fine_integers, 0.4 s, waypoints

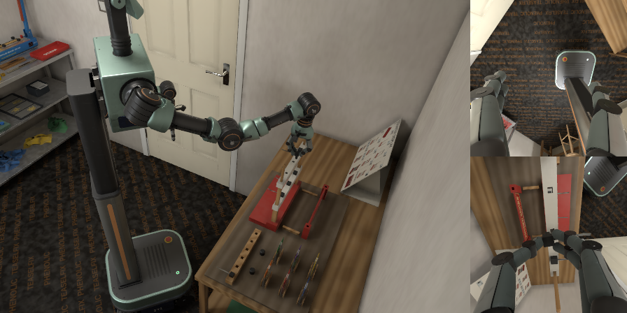R 660 -284 366, -1 2 -100, -65 76 2, 13, tips 0 -16 145, 12 14 147, -12 14 147. L 243 256 185, 0 4 -100, -5 -100 -4, 126, tips 0 75 145, 12 -74 147, -12 -74 147. Base. Camera -23 -1237 1329, 29 69 -66, 94 -35 5
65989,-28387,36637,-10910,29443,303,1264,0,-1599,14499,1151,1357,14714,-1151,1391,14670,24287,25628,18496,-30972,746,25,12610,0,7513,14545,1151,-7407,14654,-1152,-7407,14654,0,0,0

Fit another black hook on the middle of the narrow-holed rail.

65894,-27498,35437,-11018,29482,449,21,0,-855,14204,1152,694,14477,-1152,797,14470,24272,25574,18517,-30980,728,3,12610,0,7515,14544,1152,-7410,14652,-1152,-7410,14652,35,78,3
